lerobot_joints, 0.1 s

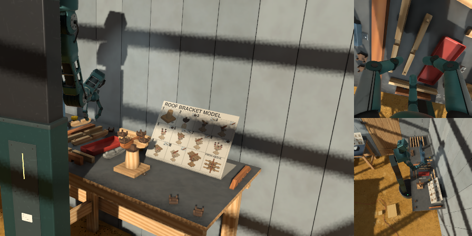R joints -7 13 95 33 -84 127, 481 108 138, 0 0 -100, -44 -90 0, 49, tips 0 -33 152, 29 16 152, -28 16 152. Torso joints 752. Base. Camera -1106 -805 696, 93 25 -29, 28 -96 7
{"j1.pos": -7.0, "j2.pos": 13.3, "j3.pos": 94.5, "j4.pos": 32.6, "j5.pos": -84.4, "j6.pos": 126.7, "grip.pos": 33, "thumb_x.pos": 0.0, "thumb_y.pos": -32.9, "thumb_z.pos": 152.3, "index_x.pos": 28.5, "index_y.pos": 16.5, "index_z.pos": 151.8, "middle_x.pos": -28.3, "middle_y.pos": 16.3, "middle_z.pos": 152.3, "t1.pos": 751.9, "forward.pos": 0.0, "left.pos": 0.0, "turn_left.pos": 0.0}

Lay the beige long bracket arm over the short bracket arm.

{"j1.pos": -5.0, "j2.pos": 13.1, "j3.pos": 86.3, "j4.pos": 36.0, "j5.pos": -82.1, "j6.pos": 115.0, "grip.pos": 34, "thumb_x.pos": 0.0, "thumb_y.pos": -32.5, "thumb_z.pos": 152.4, "index_x.pos": 29.3, "index_y.pos": 16.3, "index_z.pos": 151.9, "middle_x.pos": -29.1, "middle_y.pos": 16.2, "middle_z.pos": 152.4, "t1.pos": 752.0, "forward.pos": 0.0, "left.pos": 0.0, "turn_left.pos": 0.0}
